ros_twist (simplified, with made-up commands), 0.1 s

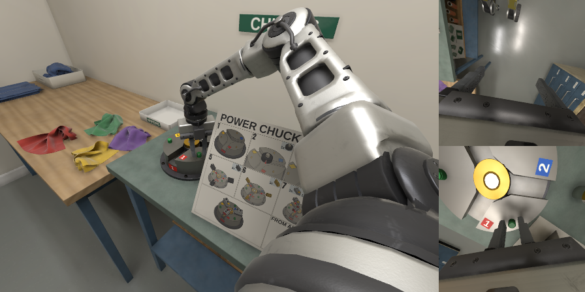R 475 -457 948, 0 0 -100, -61 -79 0, 26. L 357 188 1307, 0 0 -100, 0 100 0, 110. Base. Head -53 36. Camera 93 -70 1357, 49 -65 -58, -79 -61 0

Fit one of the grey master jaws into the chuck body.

right_twist: {linear: {x: -0.015, y: 0.007, z: 0.171}, angular: {x: 0.00, y: 0.00, z: 0.00}}
right_gripper: {position: 0.026}
left_twist: {linear: {x: 0.000, y: 0.000, z: 0.000}, angular: {x: 0.00, y: 0.00, z: 0.00}}
left_gripper: {position: 0.110}
cmd_vel: {linear: {x: 0.000, y: 0.000}, angular: {z: 0.00}}
head: {pan: 0.00, tilt: 0.00}
